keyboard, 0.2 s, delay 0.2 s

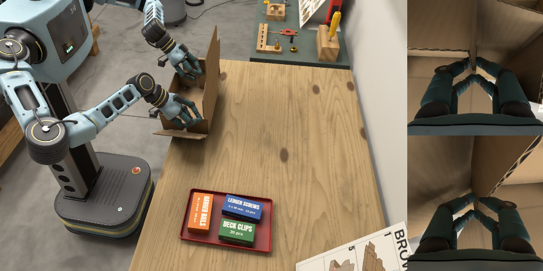R -44 759 784, 70 71 6, 5 -13 99, 0, tips 18 -4 130, 19 8 131, -19 3 130, -19 -7 130. L -45 755 1033, 65 74 -18, 21 5 98, 0, tips 18 5 130, 19 -7 131, -19 -5 130, -19 5 130. Base. Camera 1675, -1 73 69, 100 2 0

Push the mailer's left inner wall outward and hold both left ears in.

-
